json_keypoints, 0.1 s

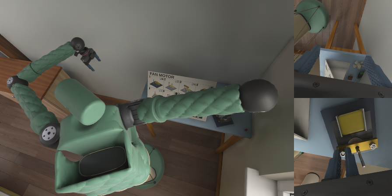R 26 -797 96, 0 0 -100, -9 -100 0, 10. L 623 8 382, -12 -17 -98, 82 -58 0, 90. Base. Camera -311 -313 1296, 49 1 -87, -24 -96 -15
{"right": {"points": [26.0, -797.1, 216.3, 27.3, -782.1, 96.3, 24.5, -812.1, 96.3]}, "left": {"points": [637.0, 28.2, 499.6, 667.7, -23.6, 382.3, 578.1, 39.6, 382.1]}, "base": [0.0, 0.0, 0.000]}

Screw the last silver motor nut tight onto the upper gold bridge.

{"right": {"points": [26.2, -796.8, 213.8, 29.9, -783.8, 93.8, 21.9, -809.6, 93.8]}, "left": {"points": [636.2, 28.0, 500.3, 667.1, -23.8, 382.9, 577.5, 39.5, 382.7]}, "base": [0.1, 0.0, 0.000]}
